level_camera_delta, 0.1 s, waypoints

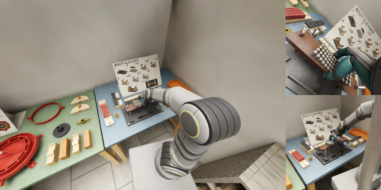R -2 555 435, -1 100 -1, -42 0 91, 49, tips 13 9 105, 20 70 105, 6 70 105. Base. Camera 658, 0 74 68, 100 0 0

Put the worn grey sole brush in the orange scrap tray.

R499480500499500501485t502531493i499484498m499483497 B501500499
